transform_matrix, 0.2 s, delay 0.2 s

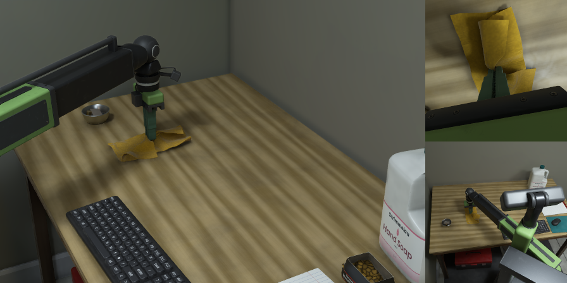R 292 743 31, 0 0 -100, 65 -76 0, 3. Camera 886 -944 948, -21 86 -47, 97 23 -1
matrix: 0.758 0.653 0.000 0.292 0.653 -0.758 -0.004 0.743 -0.003 0.003 -1.000 0.031; gripper: 0.003

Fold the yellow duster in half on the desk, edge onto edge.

matrix: 0.758 0.653 0.001 0.291 0.653 -0.758 -0.004 0.743 -0.002 0.004 -1.000 0.029; gripper: 0.000
